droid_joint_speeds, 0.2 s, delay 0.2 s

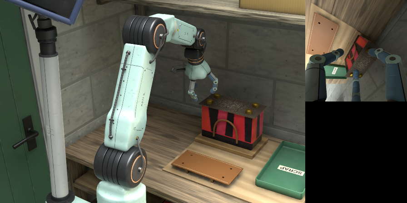R joints -6 16 94 -1 48 8, 558 58 282, 29 3 -96, 96 -3 29, 70, tips 0 -43 147, 37 21 147, -37 21 147. Torso joints 308. Base. Camera -788 -693 990, 73 53 -44, 57 -82 -5

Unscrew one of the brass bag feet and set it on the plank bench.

[0.00, 0.81, -1.20, -0.01, 0.79, 1.57, 0.73, 0.000, 0.032, -0.020, -0.043, -0.027, -0.025, 0.043, -0.027, -0.025, 0.000, 0.000, 0.000, 0.00]
